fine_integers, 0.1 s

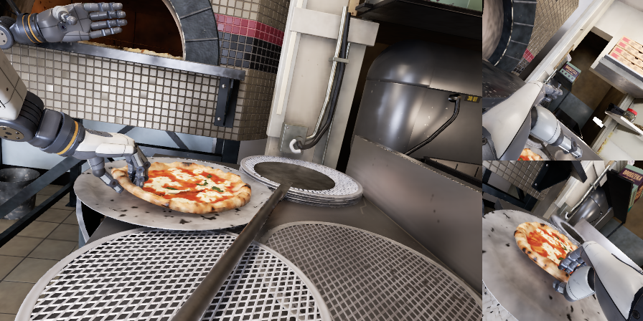R 256 -244 900, 43 -2 -90, 90 -6 43, 13, tips 16 31 124, 21 60 126, 4 59 127, -13 60 121, -29 56 111. L 275 -55 1209, 16 -99 5, -90 -17 -41, 96, tips 15 12 123, 21 -106 124, 4 -106 125, -13 -107 122, -28 -104 102. Camera -56 -764 1133, 76 60 -26, 65 -75 16
25572,-24409,90038,20400,19048,4353,1290,1558,3124,12408,2089,5956,12582,361,5872,12690,-1274,6048,12139,-2926,5583,11086,27474,-5535,120857,10891,-14153,16556,9600,1505,1196,12309,2111,-10563,12424,396,-10617,12530,-1256,-10692,12153,-2814,-10436,10223

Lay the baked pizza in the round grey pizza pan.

25435,-24411,90148,20420,19057,4333,6379,1467,430,12453,2085,8663,12589,415,8880,12589,-1270,8496,12196,-2874,8875,10950,27473,-5536,120856,10891,-14154,16555,9600,1504,1195,12310,2112,-10563,12425,396,-10616,12531,-1257,-10692,12153,-2815,-10436,10223
